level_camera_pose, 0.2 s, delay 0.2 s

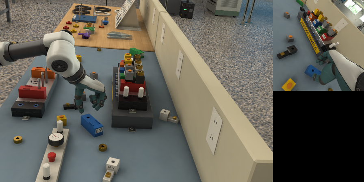R -110 493 860, 0 100 0, 78 0 63, 38, tips 15 21 124, 24 73 126, 6 73 125, -10 40 66, -22 39 60. Base. Camera 564, 4 44 90, 100 -10 0
R473623465500600500578500563038t500500500i500500500m500500500r500500500l500500500 B500500500

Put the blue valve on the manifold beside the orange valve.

R473629464500600500578500562049t500494500i500506500m501506500l500501500
